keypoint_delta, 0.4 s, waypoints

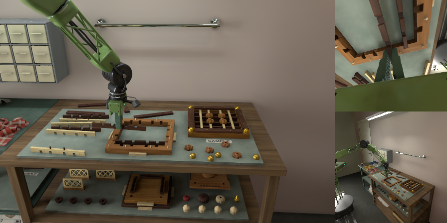R -204 558 1025, -5 100 0, -9 0 -100, 8. Base. Camera 625, 0 42 91, 100 1 0

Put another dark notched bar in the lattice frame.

R583506494498499492500499509 B500500500
